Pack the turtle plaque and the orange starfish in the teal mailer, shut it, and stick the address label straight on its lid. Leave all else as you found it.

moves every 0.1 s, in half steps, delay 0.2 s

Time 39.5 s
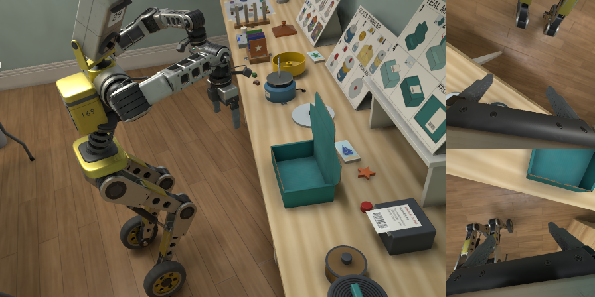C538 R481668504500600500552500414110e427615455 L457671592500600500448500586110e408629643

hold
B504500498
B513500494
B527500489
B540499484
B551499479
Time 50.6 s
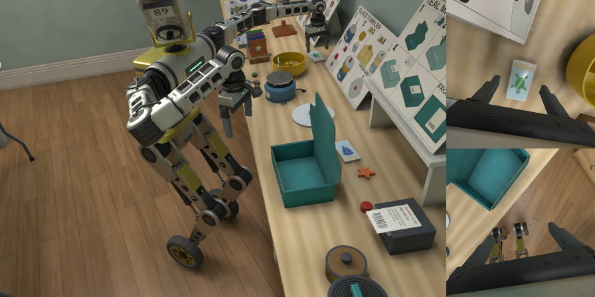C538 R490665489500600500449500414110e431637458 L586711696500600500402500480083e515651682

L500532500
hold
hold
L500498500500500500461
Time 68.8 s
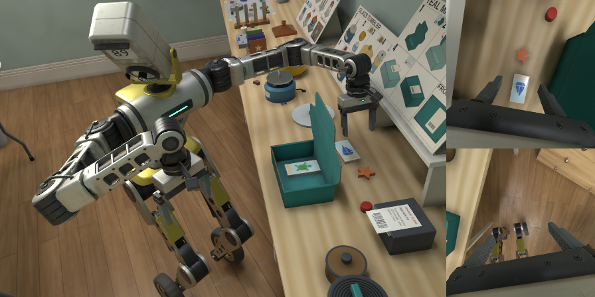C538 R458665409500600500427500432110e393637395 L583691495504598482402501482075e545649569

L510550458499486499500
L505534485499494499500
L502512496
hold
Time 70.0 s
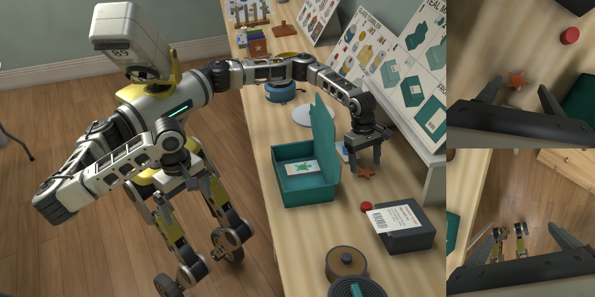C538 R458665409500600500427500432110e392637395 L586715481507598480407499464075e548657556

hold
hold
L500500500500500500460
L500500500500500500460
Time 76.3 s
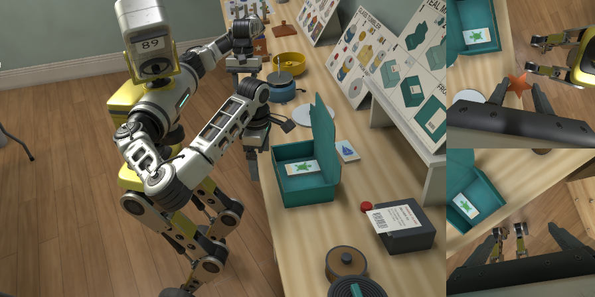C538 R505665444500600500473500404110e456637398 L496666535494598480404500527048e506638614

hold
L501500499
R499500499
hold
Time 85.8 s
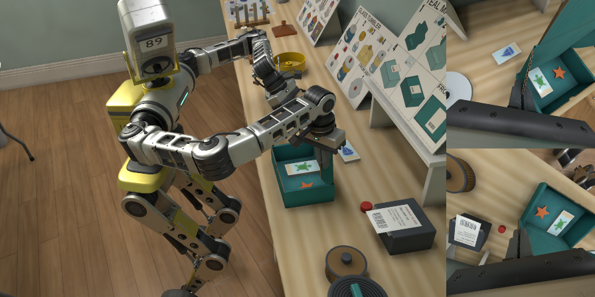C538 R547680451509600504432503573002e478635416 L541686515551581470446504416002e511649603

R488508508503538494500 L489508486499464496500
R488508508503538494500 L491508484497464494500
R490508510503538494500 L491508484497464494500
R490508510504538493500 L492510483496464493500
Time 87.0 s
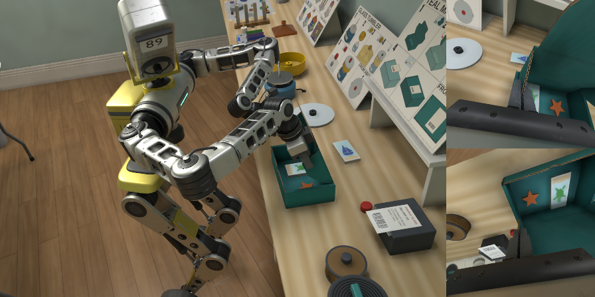C538 R537684457539592503497498600002e466637404 L535690507580559510514499401002e519644567

R479530498502500468500 L483532497502500468500e485490426
R482528498501500472500 L486530497502500473500e479482426
R487524498499500479500 L489526497502502479500e476480431
R494514500499500490500 L493518498502502490500e483486456
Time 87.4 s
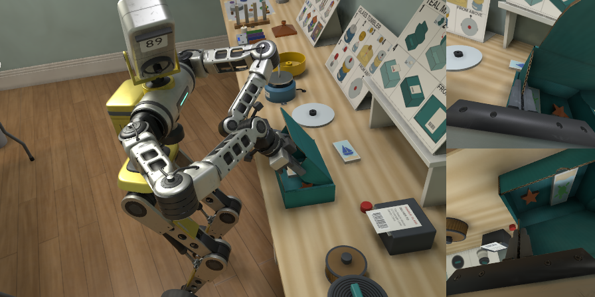C538 R533690457563578505497496600002e456643396 L532695507593536512515496401002e516641552

hold
hold
hold
R501502501500502503514
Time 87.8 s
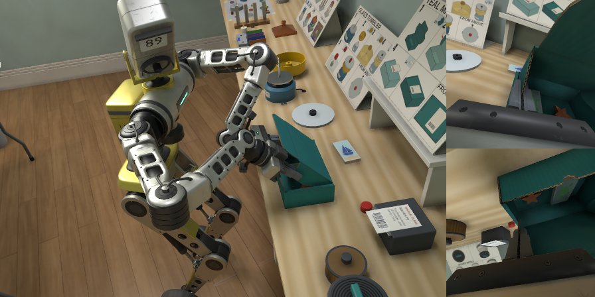C538 R531693457571570506496496600002e452647394 L531697507596524513514495401002e513638543

hold
hold
hold
R497496500
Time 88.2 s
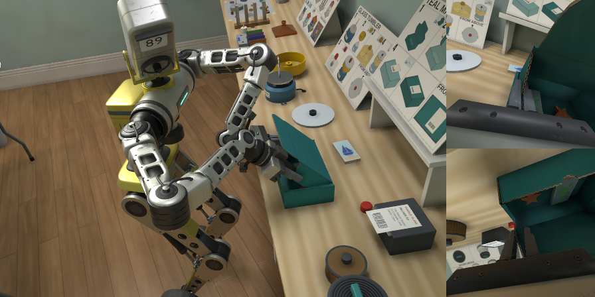C538 R531693457571570505497495600016e452647394 L531697507596524512514496401002e513638543

R482478498496496501500
R462456495494494500500
R444436493494494500500
R432422493494494500508
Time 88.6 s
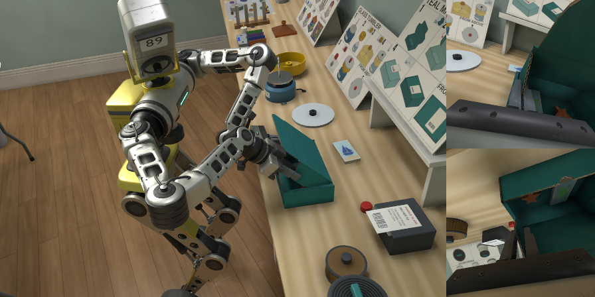C538 R528690457570571505495497600016e452646394 L531697507596524512514496401002e513638543

R438412501e455460490
R454410513499498501531
R495418538
R534432559499500501536
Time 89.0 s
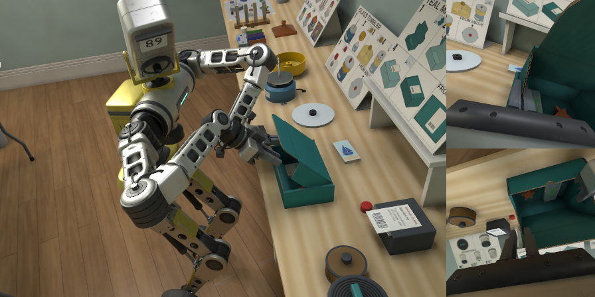C538 R515673456571571505492500600016e441640391 L531698507596524512514495401002e513638543

R555480569
R551530565
R520562539
R488570514e514524500
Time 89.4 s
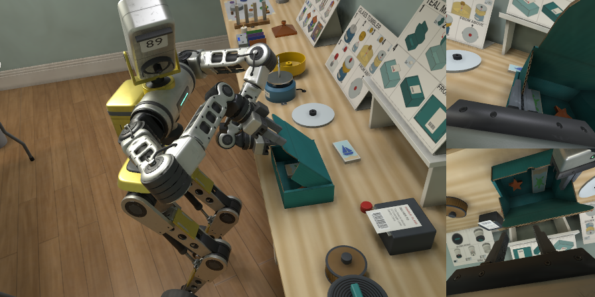C538 R522664468570571505492501600052e454630398 L530697507596524512514495401002e513638543

R484576501e503530492
R494584500e510538496
R506584500e514540498
R511576500e516538502
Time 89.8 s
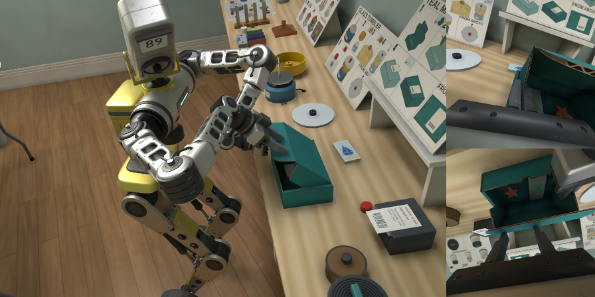C538 R522677472571570505492500600052e461634400 L530698507596524512513495401002e512639542

R510548499e510522502
R503526497e503508500
R497488497e496490498
R489468497500500500500 L496500498497502497514
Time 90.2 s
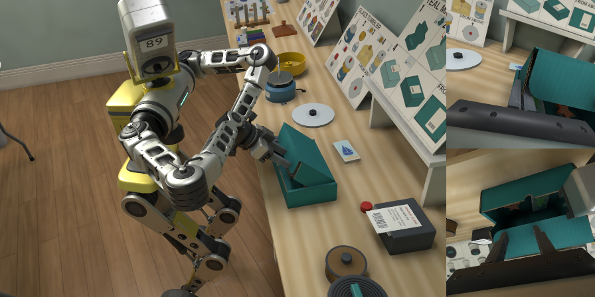C538 R524688472570571505492500600052e463641401 L531698507596526513515497401002e513638543

R490456498
R494458500 L493500498499502499500
R500470500491494503500 L475494497e484474471
R504486502484486504500 L451486494e466456447
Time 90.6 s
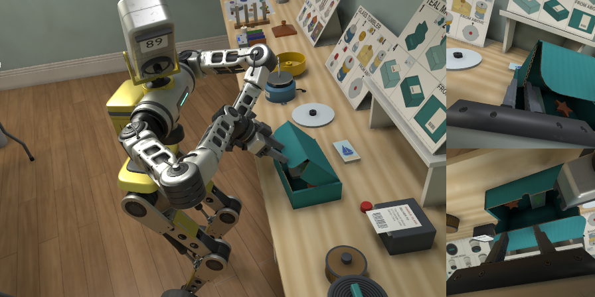C538 R522681472570571506492500600052e461638400 L530698507596525513514495401016e513639543

R504494502480478505500 L438482493e456454437
R506496503479476507500 L441484496501500501500e459460448
R507496504476474506500 L463486513501502510500e483462491
R507498504474472508500 L488490534502504520500e510464540
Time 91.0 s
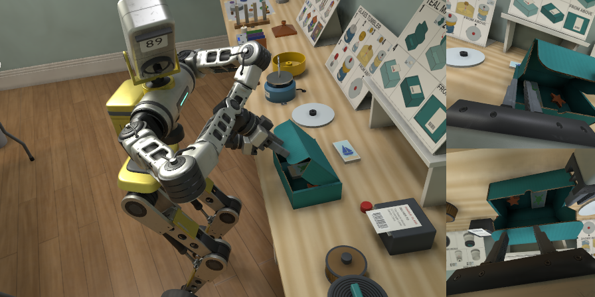C538 R522678472567574505480511597052e461634401 L520696506596526512513495401016e507632534

R507498504474470508500 L503490552503506530500e526456583
R506498506474470508500 L508488561503506535507e528450611
R506498506474470508500 L528488553500504538500e525450636
R506498506477470508500 L551490542498502538514e513458647
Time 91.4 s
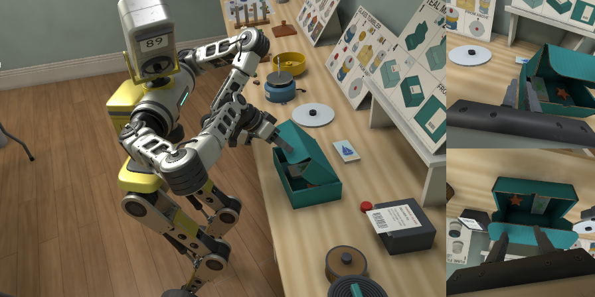C538 R523677473562578505459526587052e463631403 L517693513591541509510499401016e507623540

R506500506477470508500 L564492536496502540500e500472649
R504498507477468508500 L567494533496500540517e492486637
R504498507477468508500 L568494532496500540500
R504502507480468508500 L570494524496500540518
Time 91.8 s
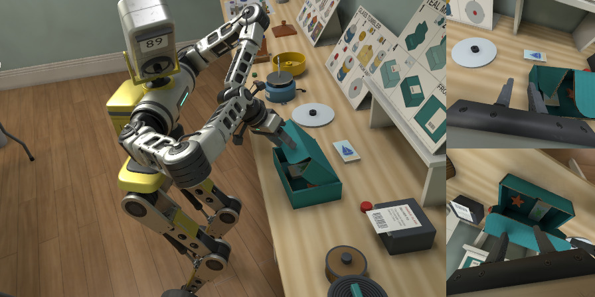C538 R525677474556583504439537570052e465628405 L528691522575565507509500400038e510615569

R504502507480468508500 L574496502496500540500
R504502507480468508500 L576504475496502540524
R504502507480466508500 L575510448498502538500
R503502509481466509500 L573516431496500537519
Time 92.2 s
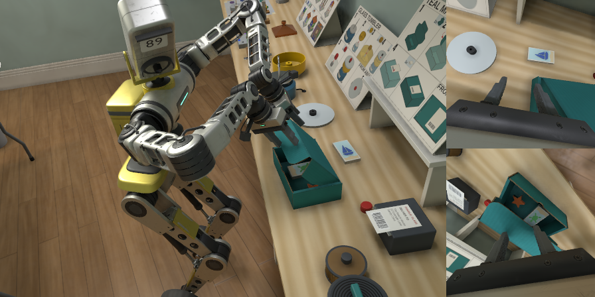C538 R525677476549587504423542547052e467626408 L543690525553585505509500400071e508617589

R503504509483466508500 L566522421498500535500
R503504509484466507500 L554532418498502532500
R500504508484468507500e510492513 L525548416498502527500
R500504508486470508500 L495564416498500521500
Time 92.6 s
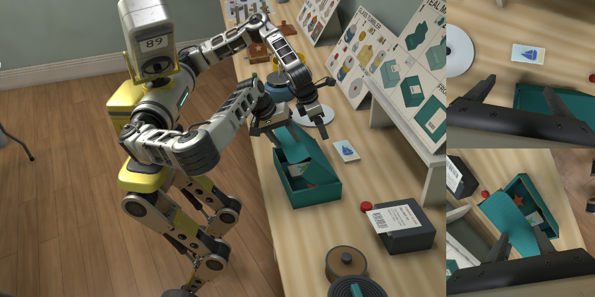C538 R526677478543590503411541521052e470625411 L558694510528596503509501400099e514625576

R500502508487472507500 L478566433498500513500
R500502506490476507500 L473556457500500506500
R500502506494486503500 L478536480
hold
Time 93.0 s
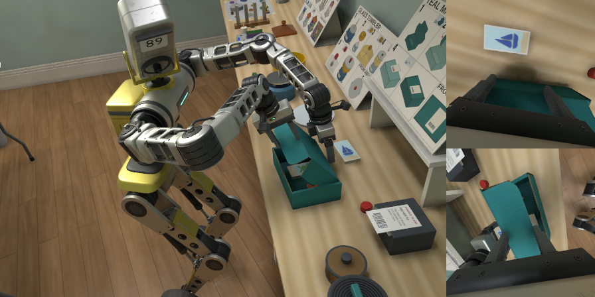C538 R526678479537593503407537497052e472624414 L558705495516599501510499400099e517637558

R504508499 L490516498504504504500
hold
R504508499 L490510498
R510520496499498501500 L493508498
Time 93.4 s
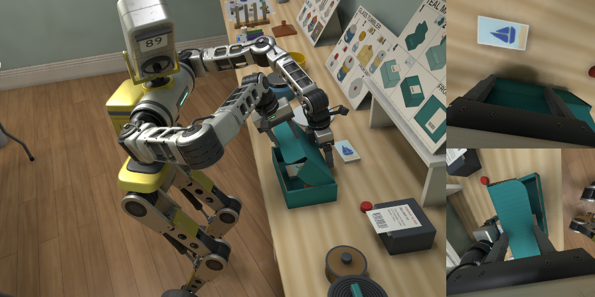C538 R525677480537593503407537492052e472624414 L557708494515599500511499401099e517638556

R517534495499496501500 L497508500504500502500
R520552495
R521568496500500506500 L493508498
R520578498
